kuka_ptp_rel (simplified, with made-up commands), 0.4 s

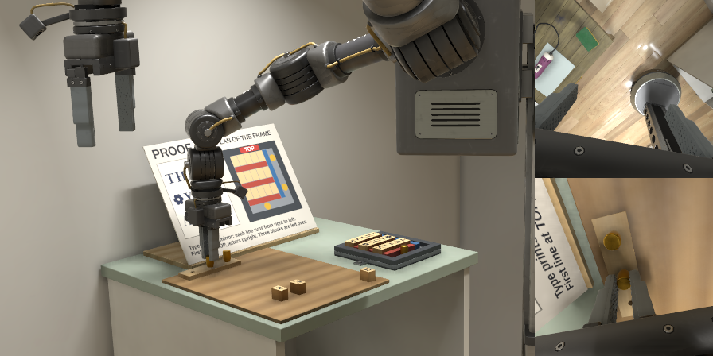R joints 73 23 -105 49 -63 2 -120, 613 -319 47, 1 0 -100, -85 53 -1, 16. L joints -27 135 24 104 -68 34 131, 461 469 456, 0 0 -100, 0 -100 0, 110. Torso joints 906. Camera -31 1496 621, 26 -94 -21, -97 -26 -4

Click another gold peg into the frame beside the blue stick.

R: PTP_REL {A1 3.62, A2 7.76, A3 2.85, A4 15.52, A5 -4.50, A6 -4.28, A7 5.93}
R: GRIP(0.5)
L: PTP_REL {A1 0.06, A2 0.05, A3 0.08, A4 0.15, A5 -0.02, A6 0.00, A7 0.17}
